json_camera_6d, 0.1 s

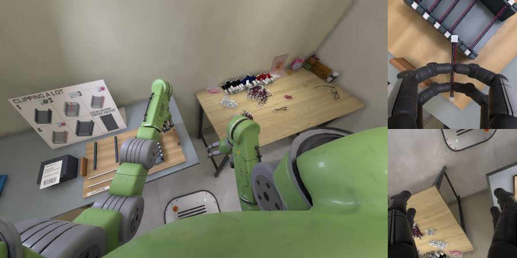R 148 116 617, 0 44 90, -100 -3 2, 126, tips 18 -79 144, 18 79 144, -18 79 144, -18 -78 144. L -181 0 758, -15 72 68, -87 -42 25, 0, tips 18 8 130, 18 -7 130, -18 -8 130, -18 8 131. Base. Camera 706, 0 -53 -85
{"right": {"position": [0.148, 0.116, 0.617], "rotation": [-0.038, 0.897, -0.441, -0.999, -0.035, 0.015], "gripper": 0.126, "thumb": [0.018, -0.079, 0.144], "index": [0.018, 0.079, 0.144], "middle": [-0.018, 0.079, 0.144], "ring": [-0.018, -0.078, 0.144]}, "left": {"position": [-0.181, 0.000, 0.758], "rotation": [-0.466, 0.555, -0.690, -0.872, -0.422, 0.249], "gripper": 0.000, "thumb": [0.018, 0.008, 0.130], "index": [0.018, -0.007, 0.130], "middle": [-0.018, -0.008, 0.130], "ring": [-0.018, 0.008, 0.131]}, "base": [0.000, 0.000, 0.000]}

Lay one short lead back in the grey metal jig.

{"right": {"position": [0.148, 0.116, 0.617], "rotation": [-0.038, 0.897, -0.441, -0.999, -0.034, 0.016], "gripper": 0.126, "thumb": [0.018, -0.079, 0.144], "index": [0.018, 0.079, 0.144], "middle": [-0.018, 0.079, 0.144], "ring": [-0.018, -0.079, 0.144]}, "left": {"position": [-0.181, -0.002, 0.754], "rotation": [-0.361, 0.611, -0.705, -0.921, -0.351, 0.167], "gripper": 0.000, "thumb": [0.018, 0.004, 0.127], "index": [0.018, -0.003, 0.128], "middle": [-0.018, -0.003, 0.127], "ring": [-0.018, 0.002, 0.128]}, "base": [0.000, 0.000, 0.000]}
